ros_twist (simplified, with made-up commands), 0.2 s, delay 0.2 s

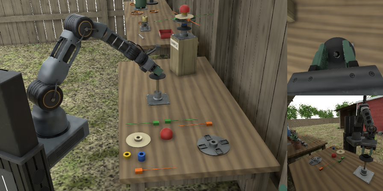R 620 -253 180, 53 -52 -67, -71 -71 -1, 34. Base. Camera -745 -894 848, 77 42 -48, 45 -89 -4

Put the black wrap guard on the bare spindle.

twist: {linear: {x: -0.001, y: -0.002, z: -0.116}, angular: {x: 0.00, y: 0.00, z: 0.00}}
gripper: {position: 0.000}
cmd_vel: {linear: {x: 0.000, y: 0.000}, angular: {z: 0.00}}
